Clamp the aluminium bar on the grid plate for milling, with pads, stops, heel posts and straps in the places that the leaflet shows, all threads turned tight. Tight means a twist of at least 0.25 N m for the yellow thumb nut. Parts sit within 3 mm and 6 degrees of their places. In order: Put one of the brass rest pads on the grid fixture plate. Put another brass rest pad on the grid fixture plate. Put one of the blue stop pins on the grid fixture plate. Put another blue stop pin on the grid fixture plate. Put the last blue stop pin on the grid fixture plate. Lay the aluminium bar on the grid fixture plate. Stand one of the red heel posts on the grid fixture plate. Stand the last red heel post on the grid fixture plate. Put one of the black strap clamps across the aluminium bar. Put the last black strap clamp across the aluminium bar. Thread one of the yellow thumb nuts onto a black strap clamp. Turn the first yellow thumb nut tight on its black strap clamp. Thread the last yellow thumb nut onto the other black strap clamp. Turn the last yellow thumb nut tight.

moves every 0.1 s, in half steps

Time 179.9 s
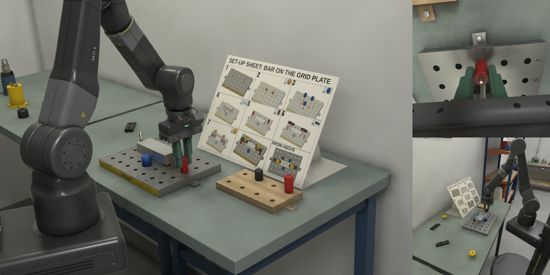C522 R475661604500600500424500435021e437521580

hold
hold
hold
R500500498500500500512
hold
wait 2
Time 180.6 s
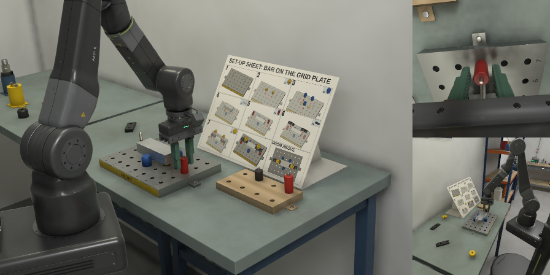C522 R475661604500600500424500435033e438522581

hold
hold
R498468500500500500503
R500434498
R509408493
R526404484
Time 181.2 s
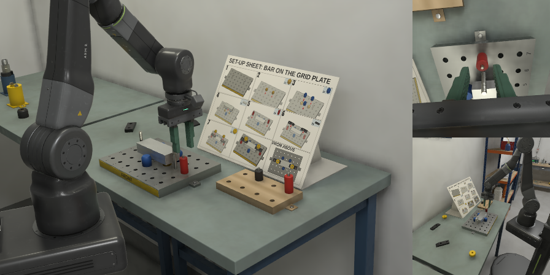C522 R476650604500600500424500435036e431517571

R550420470
R575444459
R590472452
R597490447
R599500447
